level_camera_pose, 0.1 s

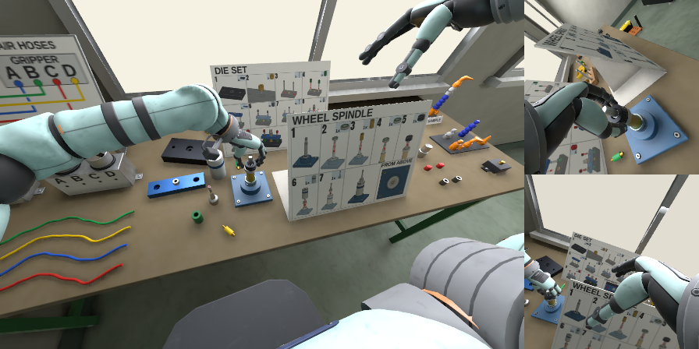R 195 105 311, -47 88 -3, -7 0 100, 81, tips 13 -10 103, 18 89 104, 3 90 105. L -17 363 323, -1 100 0, -94 -1 -34, 33, tips 13 -17 104, 20 -63 105, 6 -62 105. Base. Head -19 44. Camera 491, 4 79 62, 100 -5 0
R549526328453588497493500600081t500500500i500500500m500500500 L496591331499600500406499466033t500500500i500500500m500500500 B500500500 E500500

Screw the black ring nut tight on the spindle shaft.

L496591331500600500432500427035t500501500i500499500
